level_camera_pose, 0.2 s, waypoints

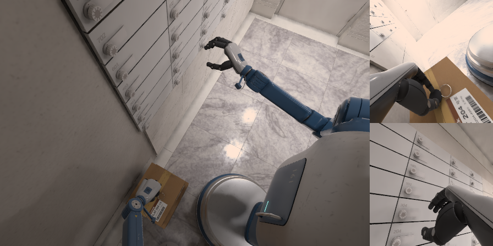R 135 762 706, -75 50 42, -13 -75 65, 60, tips 21 26 176, 30 107 178, 5 107 178, -18 108 173, -39 111 155. L -166 1274 80, -1 100 -1, -48 -1 -88, 12, tips 21 -42 177, 22 -88 178, 9 -64 89, -14 -60 80, -31 -59 73. Camera 1823, 1 92 40, 100 -1 0
R534690427425550542487425565060t500500500i500500500m500500500r500500500l500500500 L458818270499600499452499412012t500500500i500500500m500500500r500500500l500500500

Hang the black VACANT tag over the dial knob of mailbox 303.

L459815270499600499452499412000t502473491i504526490m500499500r500498499l501500501
